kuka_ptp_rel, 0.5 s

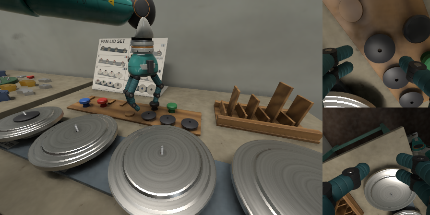R joints 144 118 -114 121 108 -102 -130, 305 -430 281, 0 0 -100, -94 35 0, 33, tips 0 -17 145, 12 33 146, -12 33 146. L joints 81 55 -70 94 -96 84 22, 503 191 64, 0 1 -100, 83 -56 0, 58, tips 0 38 146, 12 -37 147, -12 -38 146. Torso joints 467. Base. Head 19 29. Camera 193 30 234, 83 29 -49, 33 -94 0

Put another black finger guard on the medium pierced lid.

R: PTP_REL {A1 -0.04, A2 -0.05, A3 -0.07, A4 -0.11, A5 -0.03, A6 0.07, A7 -0.09}
L: PTP_REL {A1 -0.06, A2 -1.06, A3 -0.07, A4 -1.21, A5 -0.11, A6 -0.30, A7 -0.32}
L: GRIP(58.4)
